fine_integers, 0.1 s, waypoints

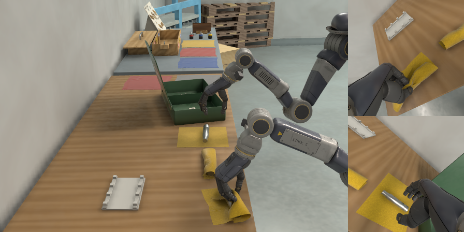R 575 -116 952, -1 0 -100, 100 0 -1, 50, tips 15 14 124, 21 79 126, 4 79 125, -12 80 122, -28 81 109. L 532 360 886, -23 0 -97, -97 -7 23, 0, tips 20 -40 123, 21 -54 127, 4 -49 124, -12 -51 121, -28 -49 109. Base. Camera 621 1350 1542, 7 -92 -38, -100 -6 -4
57470,-11592,95189,-22197,-22163,51,4988,1532,1446,12434,2116,7933,12575,390,7934,12545,-1208,7955,12169,-2776,8142,10941,53159,36036,88551,21656,-20281,-2543,0,2001,-4021,12319,2058,-5436,12655,393,-4887,12379,-1226,-5096,12069,-2798,-4875,10919,0,0,0

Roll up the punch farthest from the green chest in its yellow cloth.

57478,-11654,95176,-22244,-22231,84,5001,1537,1483,12430,2113,7938,12573,396,7894,12540,-1205,7973,12172,-2694,8141,10922,52311,35937,88633,23111,-20236,-976,0,1683,-5640,11627,2026,-3946,12057,393,-4688,12279,-1219,-5057,12099,-2788,-4871,10920,48,42,1
